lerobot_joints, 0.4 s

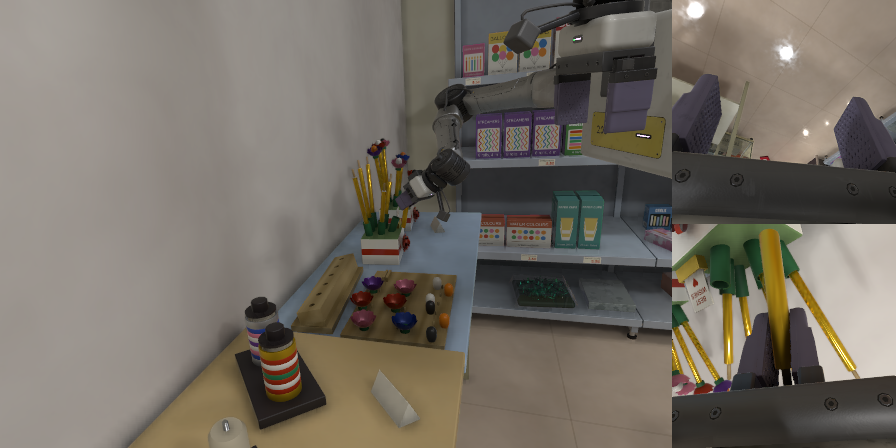R joints 84 56 -117 128 19 -94 -48, 470 -328 203, 64 -47 -60, 66 74 13, 13. L joints 112 73 -83 130 113 -106 61, 342 327 466, 0 0 -100, 0 -100 0, 94. Torso joints 404. Base. Camera 644 832 525, 2 -95 -30, -100 1 -9
{"right_j1.pos": 83.9, "right_j2.pos": 56.2, "right_j3.pos": -117.3, "right_j4.pos": 128.3, "right_j5.pos": 18.9, "right_j6.pos": -94.3, "right_j7.pos": -48.3, "right_grip.pos": 14, "left_j1.pos": 111.7, "left_j2.pos": 73.2, "left_j3.pos": -83.4, "left_j4.pos": 130.5, "left_j5.pos": 113.3, "left_j6.pos": -106.1, "left_j7.pos": 61.0, "left_grip.pos": 100, "t1.pos": 404.2, "forward.pos": 0.0, "left.pos": 0.0, "turn_left.pos": 0.0}

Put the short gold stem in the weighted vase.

{"right_j1.pos": 82.7, "right_j2.pos": 66.7, "right_j3.pos": -117.3, "right_j4.pos": 127.7, "right_j5.pos": 10.8, "right_j6.pos": -96.5, "right_j7.pos": -43.3, "right_grip.pos": 11, "left_j1.pos": 111.8, "left_j2.pos": 73.2, "left_j3.pos": -83.4, "left_j4.pos": 130.4, "left_j5.pos": 113.2, "left_j6.pos": -106.3, "left_j7.pos": 61.0, "left_grip.pos": 100, "t1.pos": 404.0, "forward.pos": -0.1, "left.pos": 0.2, "turn_left.pos": 0.0}
